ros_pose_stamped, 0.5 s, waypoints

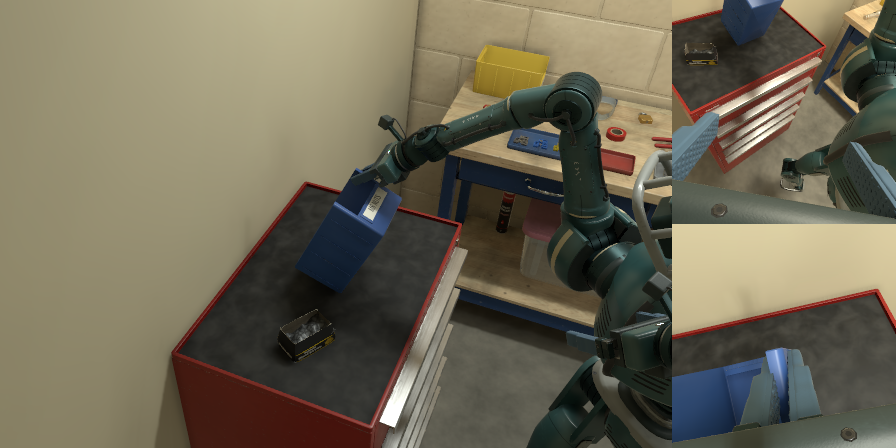R 387 -604 252, 55 -53 -65, -70 -71 -1, 9. L 292 69 418, -4 -78 -62, -100 5 -1, 110. Camera 913 518 1153, -30 -71 -64, -93 37 2
right_pose: {position: {x: 0.3873, y: -0.6044, z: 0.2522}, orientation: {x: 0.839, y: -0.345, z: 0.390, w: 0.157}}
right_gripper: {position: 0.0088}
left_pose: {position: {x: 0.2919, y: 0.0694, z: 0.4181}, orientation: {x: 0.618, y: -0.653, z: 0.303, w: 0.314}}
left_gripper: {position: 0.1100}

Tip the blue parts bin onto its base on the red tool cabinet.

right_pose: {position: {x: 0.3859, y: -0.6353, z: 0.2520}, orientation: {x: 0.818, y: -0.337, z: 0.432, w: 0.173}}
right_gripper: {position: 0.0002}
left_pose: {position: {x: 0.2915, y: 0.0694, z: 0.4179}, orientation: {x: 0.618, y: -0.654, z: 0.303, w: 0.314}}
